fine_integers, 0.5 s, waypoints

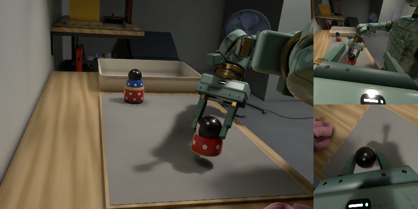R 472 98 96, 20 55 -81, 95 -32 2, 57. L 378 269 300, 6 -99 -12, -99 -5 -9, 110. Camera 464 762 367, 19 -93 -32, -97 -22 7
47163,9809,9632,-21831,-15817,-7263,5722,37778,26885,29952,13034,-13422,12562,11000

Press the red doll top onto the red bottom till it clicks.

56647,-5923,15199,-25613,-10853,-8509,4723,37789,26849,29949,13041,-13426,12554,11000
